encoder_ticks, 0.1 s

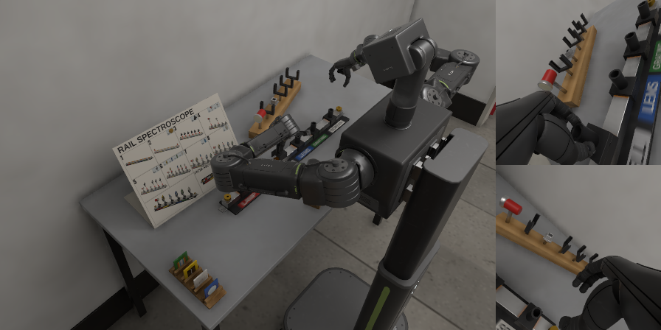R joints 128 96 -125 124 68 -62 34, 444 -390 211, 0 0 -100, 100 -1 0, 41, tips 12 13 104, 20 66 105, 5 66 105, -8 34 55, -18 33 50. L joints 73 22 -95 110 37 -66 66, 460 -54 84, 1 0 -100, -84 54 0, 9, tips 15 -23 104, 14 -52 106, 5 -38 52, -8 -36 47, -18 -35 43. Torso joints 777. Base. Camera -226 840 1113, 48 -51 -71, -73 -68 -1
3503,3135,621,3458,2826,1346,2438,41,12,13,104,20,66,105,5,66,105,-8,34,55,-18,33,50,2879,2300,962,3300,2471,1294,2797,9,15,-23,104,14,-52,106,5,-38,52,-8,-36,47,-18,-35,43,777,0,0,2048

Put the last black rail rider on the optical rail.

3503,3135,621,3458,2826,1346,2438,41,12,13,104,20,66,105,5,66,105,-8,34,55,-18,33,49,2877,2300,961,3304,2460,1292,2804,0,16,-39,99,15,-36,100,5,-38,53,-8,-35,47,-18,-34,44,777,0,0,2048
